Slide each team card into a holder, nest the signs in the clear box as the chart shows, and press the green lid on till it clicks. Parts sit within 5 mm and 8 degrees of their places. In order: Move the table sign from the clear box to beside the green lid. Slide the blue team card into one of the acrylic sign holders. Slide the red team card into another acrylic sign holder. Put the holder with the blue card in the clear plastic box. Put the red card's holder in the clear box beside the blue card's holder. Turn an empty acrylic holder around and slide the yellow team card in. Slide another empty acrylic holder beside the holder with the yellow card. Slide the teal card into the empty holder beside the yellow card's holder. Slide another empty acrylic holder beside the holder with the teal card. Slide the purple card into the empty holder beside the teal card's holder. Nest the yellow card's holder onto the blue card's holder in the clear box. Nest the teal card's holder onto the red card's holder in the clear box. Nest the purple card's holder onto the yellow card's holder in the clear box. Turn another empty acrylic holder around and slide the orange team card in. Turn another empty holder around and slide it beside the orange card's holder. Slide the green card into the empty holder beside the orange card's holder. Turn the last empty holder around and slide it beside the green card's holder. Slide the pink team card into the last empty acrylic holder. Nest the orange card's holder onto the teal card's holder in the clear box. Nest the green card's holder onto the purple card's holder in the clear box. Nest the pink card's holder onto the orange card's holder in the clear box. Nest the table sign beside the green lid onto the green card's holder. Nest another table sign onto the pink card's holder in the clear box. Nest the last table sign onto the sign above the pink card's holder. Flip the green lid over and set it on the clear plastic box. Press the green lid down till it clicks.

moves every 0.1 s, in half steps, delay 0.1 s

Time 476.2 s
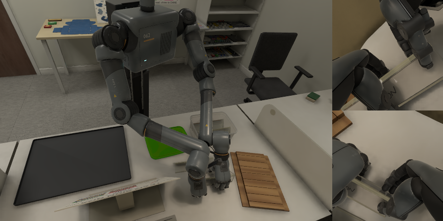C542 R549693343508579561515559421026t517524624i525563625m506569624r487541561e468628385 L569698346500600505484495599050t515509622i525442623m506443623r487443619e557614451

Lt501490502i500502500r500505498
Lt501487502i500503499r500505498
Lt501486502
Lt500486502
Lt500487502i500503499m500505498
Lt500490502
hold
Rt500505499i500499500
Rt500502500m500499500
R500500500t500499500i500501500m500501500
R500498500t500499500m500502500
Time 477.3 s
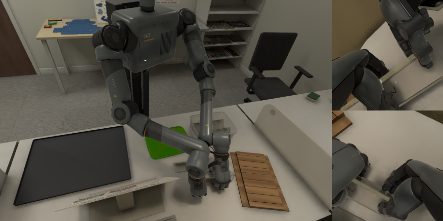C542 R549693343508579561515559421027t516523624i525564625m506569624r487541561e468628385 L569698346500600505484495599048t516508623i524443623m506444622r487445619e557614451

R499494502t500498500i500502500m500503500
R496472502494500501500t500497500i500503500m500503500
R490450503489498501500t500494500i501507500m500506500r500500501
R487446507478498503500t500497500i501510500m500504500r500499503
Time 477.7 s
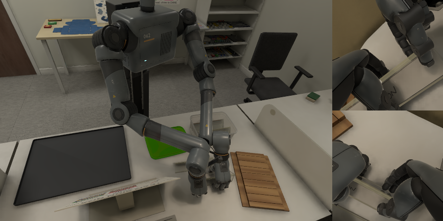C542 R548688343507581558515556419034t516520624i525568625m506573624r487541561e464629385 L569698346500600505484495599048t516508623i524443623m506444622r487445618e557614451

R483454515470498503500i501507500m500501500r500499504e455514503
R470464530469496501500r500499504
R447470543470496500500 L500496500
R425478556478498496500 L500472500
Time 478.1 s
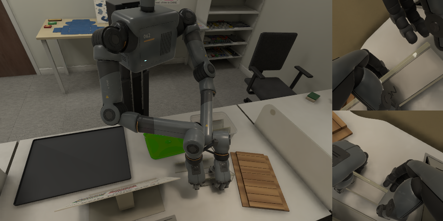C542 R542679348506593537517536408040t516519624i526575625m506574624r487540566e451633388 L569698346500600505484495599048t517508623i524443623m506444622r487445618e558614451

R410486565485500493500r500500501 L500444500
R405492568488500493500 L499426504
R408492568490498493500e386500554 L500420513e559488535
R415494561490498493500m500501500e396490551 L503418532e568488549
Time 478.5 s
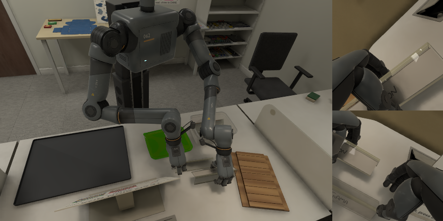C542 R522677362511596527519525405040t516519624i526575625m506574624r487540567e427636399 L569684348500600505484495599048t517507623i524443623m506444622r487445618e568613457

R431494551491498496500e415486546 L504422554
R459496531 L507442576499498502500
R487500513500500500500 L510468593
R502502501 L512488603502498501500
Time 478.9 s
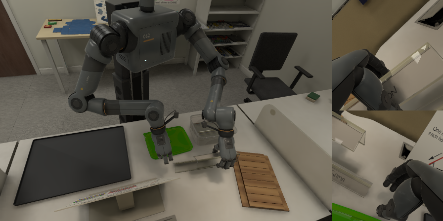C542 R513676369513596523520520404040t516519624i526575625m506575624r487540567e415634406 L571671363500600503482497598048t517507623i524443623m506444622r487445618e581614475

L511498604502498501500
R498500499 L508502604500498500500
L507502606500498500500
L507502606499498502500
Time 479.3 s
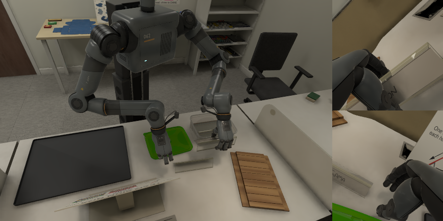C542 R513676369513596524520521404040t516519624i526575625m506575624r487540567e415634406 L573670385500600502481498598048t517507623i524443623m506444622r487445618e587616497

L508502604499498502500e512482603
L509502603500498500500
L510502606
L508502604500498500500
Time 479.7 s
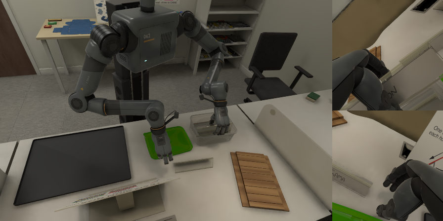C542 R513676369513596524520521404040t516519624i526575625m506575624r487540567e415634406 L575670407500600501479499598048t517507623i524443623m506444622r487445618e588611520

L508502604
L508502592500498500500
L507502573500498500500
L503500542
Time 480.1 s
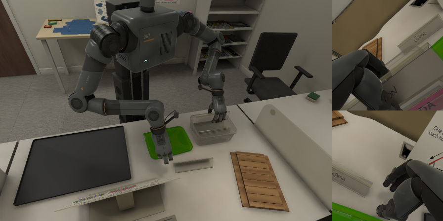C542 R513676369513596524520521404040t516519624i526575625m506575624r487540567e415634406 L577670427501600500477500597048t517507623i524443623m506444622r487445618e585602538

hold
L500500500
hold
hold
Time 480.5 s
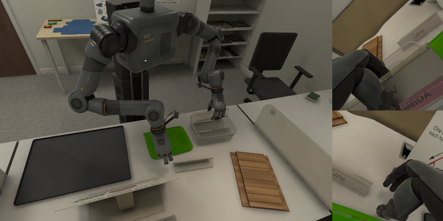C542 R513676368513596524520521404040t516519624i526575625m506575624r487540567e415634406 L577670429500600500477500597048t517507623i524443623m506444622r487445618e585601540

hold
R532504492t501499500i500501500m500501500 L503506500488500499500
R561510483 L504510498478502496500
R565524484 L506514499472504494500
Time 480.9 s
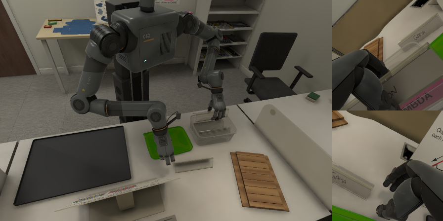C542 R519677367513596524520521404041t517518624i526576625m506576624r487540567e421636403 L578671428502600492477508597048t517507623i524443623m506444622r487445618e582602543

R550536488t500499500 L507514498469504494500
R525528494 L504520501468504493500
L502528501470504493500
L499550502482502494500
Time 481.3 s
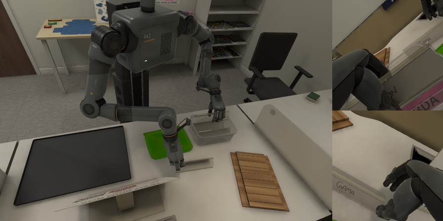C542 R526682365512596524520521404042t517517624i526576625m506576624r487540567e428638402 L579675427506595470481531593048t517507623i524443623m506444622r487445618e570611550

L500568500491500498500
L503562500
R501500498 L502546501
L499528504
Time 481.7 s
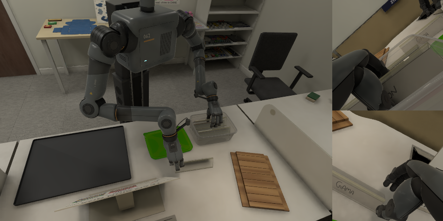C542 R526682365513596524520521404042t517517624i526576625m506576624r487540567e428638402 L580688427507594466481534592048t517507623i524443623m506444622r487445618e561621548

hold
hold
R500500500 L500502500498500499500
L502502501
